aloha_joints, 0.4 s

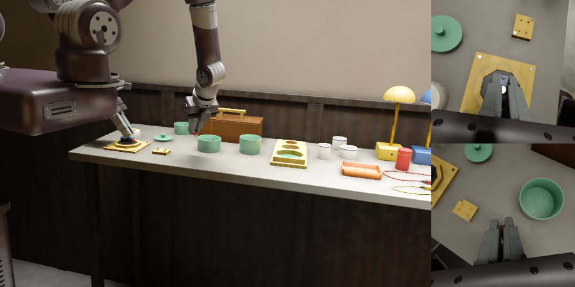R joints 15 42 25 100 92 29 25, 487 -186 92, 34 42 -84, 79 -62 1, 9. L joints -2 23 76 57 73 35 42, 448 51 52, 15 -55 -82, -96 -27 0, 11. Torso joints 812. Base. Camera -498 -764 379, 86 43 -28, 46 -89 4
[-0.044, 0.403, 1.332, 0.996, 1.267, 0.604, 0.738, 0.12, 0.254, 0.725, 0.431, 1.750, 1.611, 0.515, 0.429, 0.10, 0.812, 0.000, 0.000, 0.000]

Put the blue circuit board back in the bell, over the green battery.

[-0.045, 0.405, 1.331, 0.995, 1.267, 0.604, 0.739, 0.25, 0.254, 0.725, 0.431, 1.750, 1.611, 0.515, 0.428, 0.00, 0.812, 0.000, 0.000, 0.000]
